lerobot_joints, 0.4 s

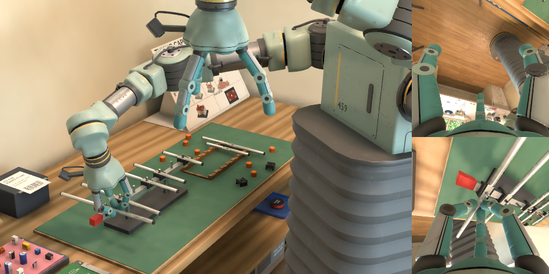R joints 82 25 -100 57 -128 115 -40, 563 -264 106, -27 -19 -94, -77 -55 33, 6, tips 0 -16 148, 7 5 148, -7 5 147. L joints 132 29 -108 67 -109 136 -104, 526 228 535, 0 0 -100, 0 -100 0, 142, tips 0 82 147, 71 -41 147, -71 -41 147. Torso joints 486. Base. Camera 911 1122 906, -35 -85 -40, -92 38 1
{"right_j1.pos": 81.6, "right_j2.pos": 24.5, "right_j3.pos": -99.9, "right_j4.pos": 57.0, "right_j5.pos": -127.7, "right_j6.pos": 114.7, "right_j7.pos": -40.1, "right_grip.pos": 4, "right_thumb_x.pos": 0.0, "right_thumb_y.pos": -15.7, "right_thumb_z.pos": 147.5, "right_index_x.pos": 7.2, "right_index_y.pos": 5.2, "right_index_z.pos": 147.6, "right_middle_x.pos": -7.3, "right_middle_y.pos": 5.2, "right_middle_z.pos": 147.3, "left_j1.pos": 131.9, "left_j2.pos": 28.7, "left_j3.pos": -108.3, "left_j4.pos": 67.2, "left_j5.pos": -108.8, "left_j6.pos": 136.0, "left_j7.pos": -103.6, "left_grip.pos": 100, "left_thumb_x.pos": 0.0, "left_thumb_y.pos": 82.0, "left_thumb_z.pos": 146.6, "left_index_x.pos": 71.1, "left_index_y.pos": -41.0, "left_index_z.pos": 146.5, "left_middle_x.pos": -71.1, "left_middle_y.pos": -41.0, "left_middle_z.pos": 146.5, "t1.pos": 486.2, "forward.pos": 0.0, "left.pos": 0.0, "turn_left.pos": 0.0}

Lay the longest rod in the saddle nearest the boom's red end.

{"right_j1.pos": 81.5, "right_j2.pos": 24.5, "right_j3.pos": -99.9, "right_j4.pos": 56.9, "right_j5.pos": -127.8, "right_j6.pos": 114.7, "right_j7.pos": -40.0, "right_grip.pos": 3, "right_thumb_x.pos": 0.0, "right_thumb_y.pos": -18.7, "right_thumb_z.pos": 146.5, "right_index_x.pos": 10.2, "right_index_y.pos": 7.2, "right_index_z.pos": 147.6, "right_middle_x.pos": -10.4, "right_middle_y.pos": 7.2, "right_middle_z.pos": 147.3, "left_j1.pos": 131.9, "left_j2.pos": 28.7, "left_j3.pos": -108.3, "left_j4.pos": 67.3, "left_j5.pos": -108.8, "left_j6.pos": 136.0, "left_j7.pos": -103.6, "left_grip.pos": 100, "left_thumb_x.pos": 0.0, "left_thumb_y.pos": 82.0, "left_thumb_z.pos": 146.6, "left_index_x.pos": 71.1, "left_index_y.pos": -41.0, "left_index_z.pos": 146.5, "left_middle_x.pos": -71.1, "left_middle_y.pos": -41.0, "left_middle_z.pos": 146.5, "t1.pos": 486.2, "forward.pos": -0.2, "left.pos": 0.0, "turn_left.pos": 0.0}
